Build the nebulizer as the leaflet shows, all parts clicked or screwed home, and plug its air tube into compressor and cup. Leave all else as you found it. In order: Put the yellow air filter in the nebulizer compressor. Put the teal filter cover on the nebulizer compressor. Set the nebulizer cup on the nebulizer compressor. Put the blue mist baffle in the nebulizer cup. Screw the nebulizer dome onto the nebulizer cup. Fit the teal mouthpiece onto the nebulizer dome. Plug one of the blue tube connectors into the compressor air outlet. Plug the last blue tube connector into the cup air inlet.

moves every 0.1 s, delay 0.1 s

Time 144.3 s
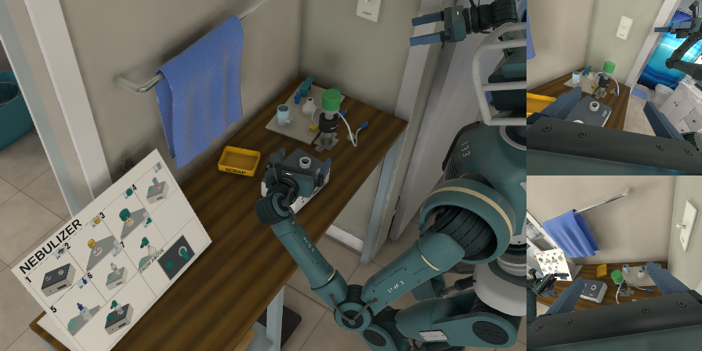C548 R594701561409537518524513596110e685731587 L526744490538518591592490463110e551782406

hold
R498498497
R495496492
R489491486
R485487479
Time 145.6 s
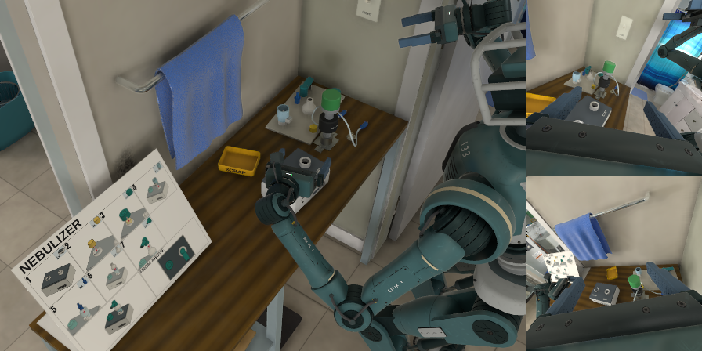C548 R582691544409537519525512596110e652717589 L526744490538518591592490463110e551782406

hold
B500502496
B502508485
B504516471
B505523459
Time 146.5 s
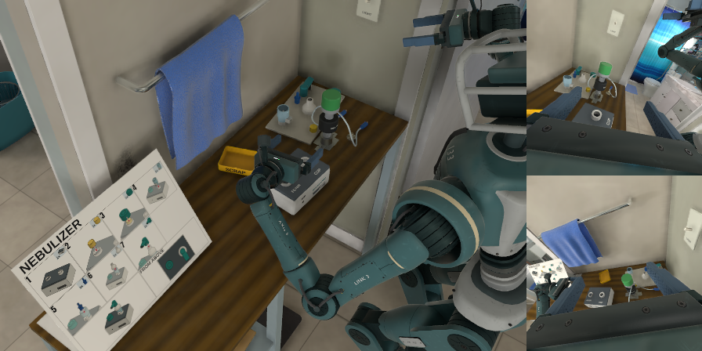C548 R588690544414537535542513590110e664717577 L522744502555518582584490446110e534782413

B507527452
B505521462
B503514474
B501506487
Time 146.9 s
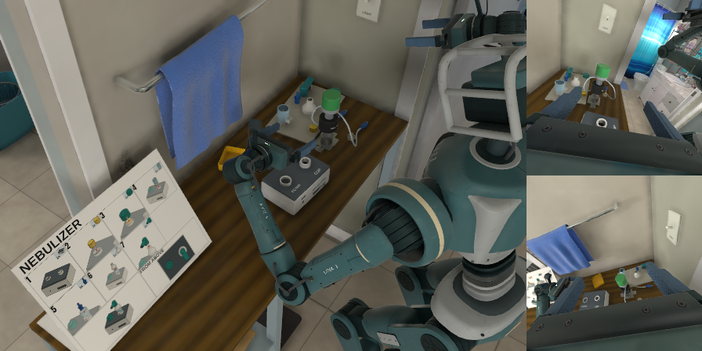C548 R591690544419537546554512583110e672717565 L520744511565518574576490435110e519782422

hold
hold
hold
hold
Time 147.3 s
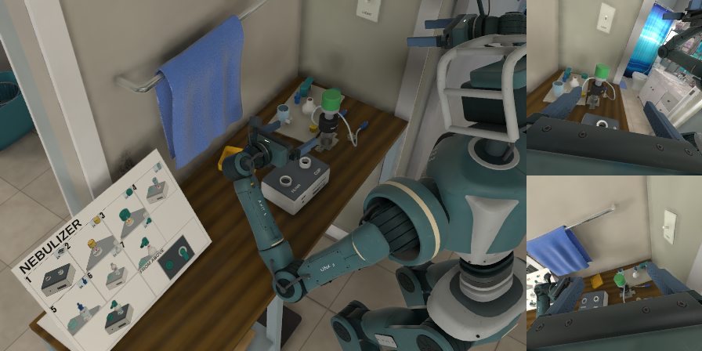C548 R592690544420537547555513583110e673717563 L521744512566518573575490435110e517782424

hold
L501500501
L503499502500501501500
L506497505501503501500e495496503
L510495508501504502500e492493503
L513494511501505502500e490490505
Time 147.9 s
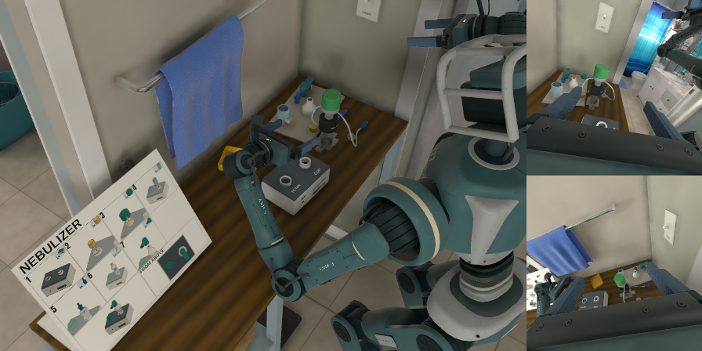C548 R592690544420537547555513583110e673717563 L522743513567518572574491433110e516781425

L516494513502506503500e489488506
L518495514502507503500e487486507
L521495515501507504500e486484508
L521497515500507504500e484481508
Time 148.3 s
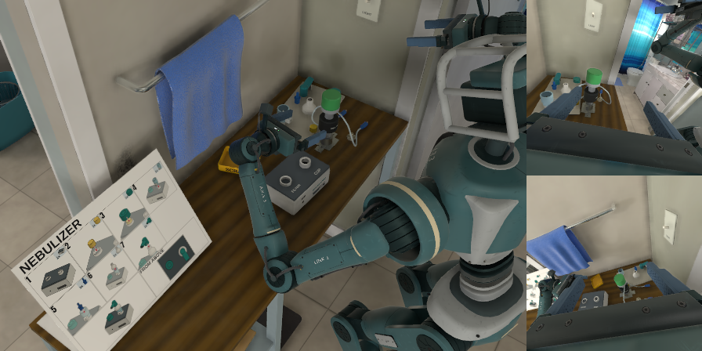C548 R592690544420537547555513583110e673717563 L528741517572519567568495427110e511776427

L521500515500507504500e483479507
L519503515500506505500e484477506
L518506514499505505500e484475505
L515510513497504505500e484474504
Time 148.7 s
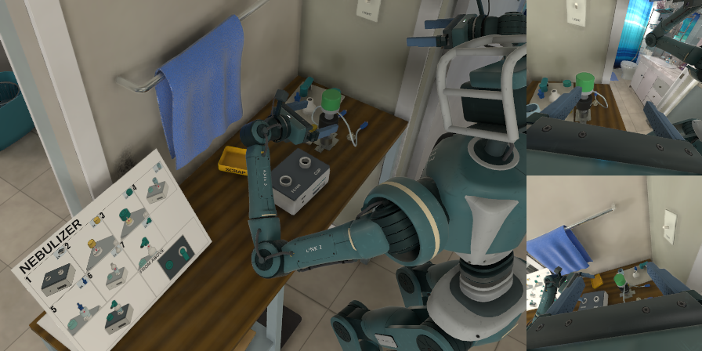C548 R592690544420537547555512583110e673717563 L539741525578525557559500419110e504767431

L510514512497503505500e485474503
L505516511497501505500e485471501
L499519509496499505500e487472499
L494521508496498505500e489474499
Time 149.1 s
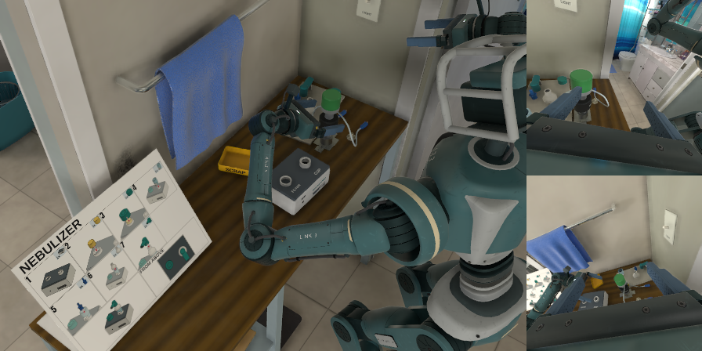C548 R592690544420537547555513583110e673717563 L543746530579533552555500417110e498755432

L489522507496497505500e490474497
L484522505496495505500e491475495
L480521503496494505500e492476494
L479520502496494505500e494480495
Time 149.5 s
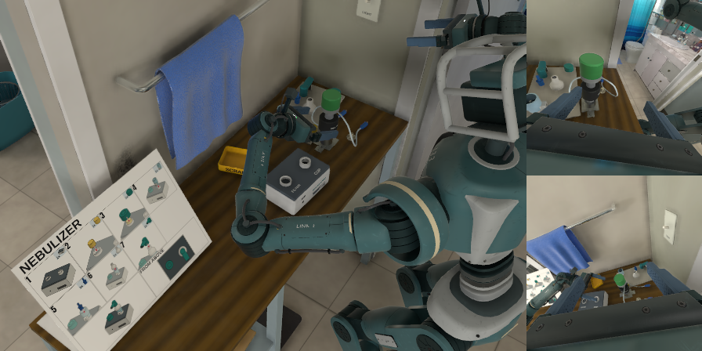C548 R592690544420537547555513583110e673717563 L540755533575541553558499419110e493744430

L477519501496494505500e495482494
L478516499497494504500e496484493
L478514498498494504500e497486493
L481511498498495503500e498489494
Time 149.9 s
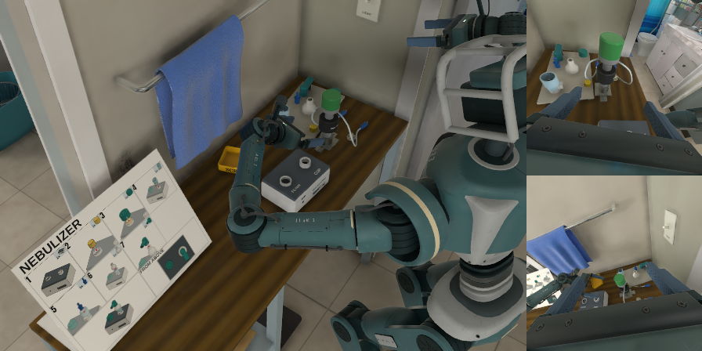C548 R592690544420537547555513583110e673717563 L529764534566550557566499425110e491736427

L485509498499496503500e498491495
L489506499499497502500e499494497
L494503499499498501500e499495498
hold
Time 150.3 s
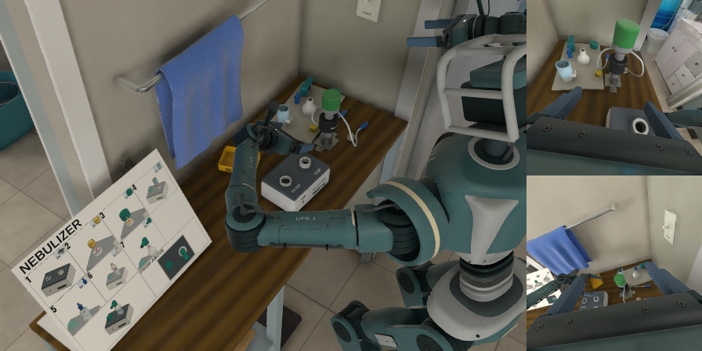C548 R592691544420537547555513583110e673717563 L523768533560553560570500429110e490732425

hold
L500500500
hold
L500500501500500500460
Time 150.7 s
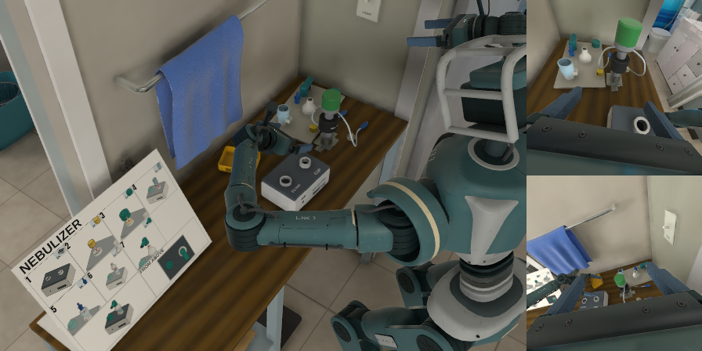C548 R592690544420537547555513583110e673717563 L522769533559554560571500430110e490731425

L500501505500500500460
L499504511500500500460
L499507520500500500460
L499510528500500500460
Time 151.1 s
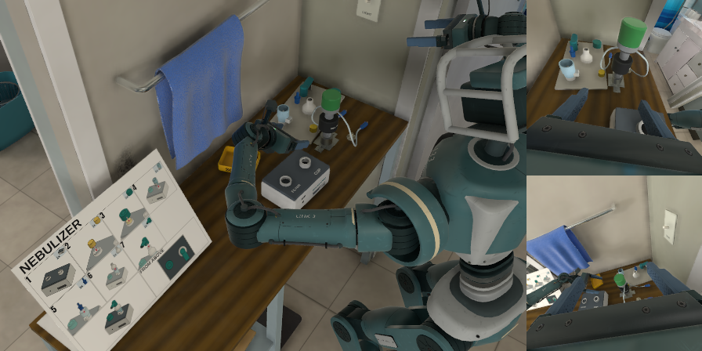C548 R592690544420537547555513583110e673717563 L522770536559554560571500430085e490732428

L498511531500500500460
L498510530
L499508524
L499506517
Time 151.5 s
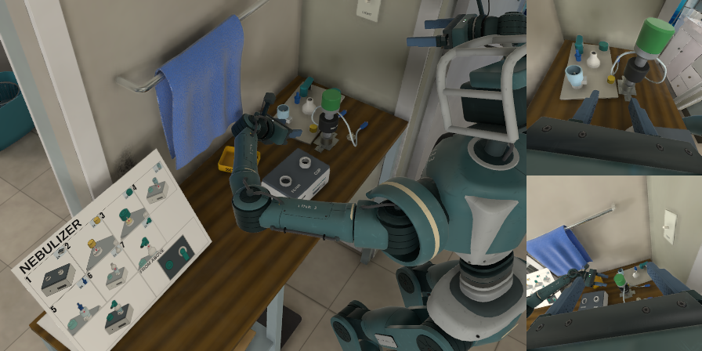C548 R592690544420537547555513583110e673717563 L521774549560554560571500430049e493735441

L499503508
hold
L500500500
hold
L501500501500500500494
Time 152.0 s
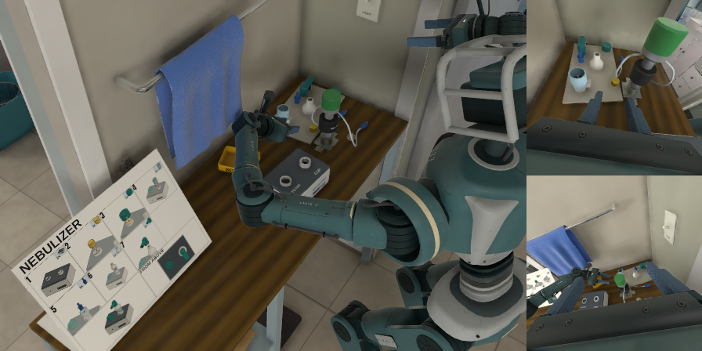C548 R592690544420537547555513583110e673717563 L521775553559554560571500430040e495736445

L505504504
L510509509
L518516516
L524520521500501499500
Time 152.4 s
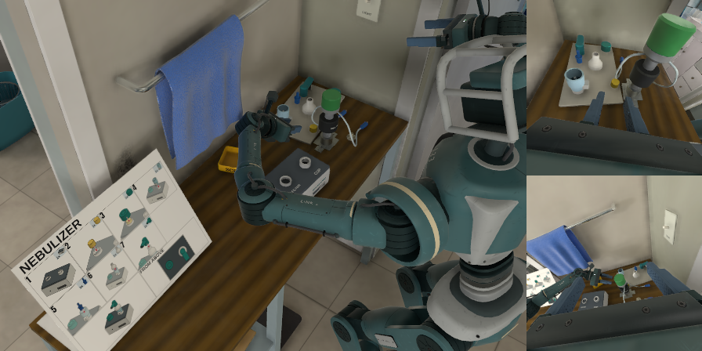C548 R592690544420537547555513583110e673717563 L524778555559554560571500430034e496737447

L524521521
L522518520
L519516518
L517515517
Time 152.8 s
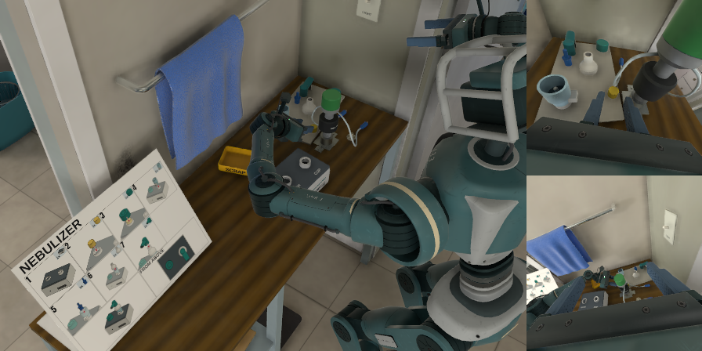C548 R592690544420537547555513583110e673717563 L533786564561553559570499429034e502743457

L515514515
L513511512
L507506507
L502502502
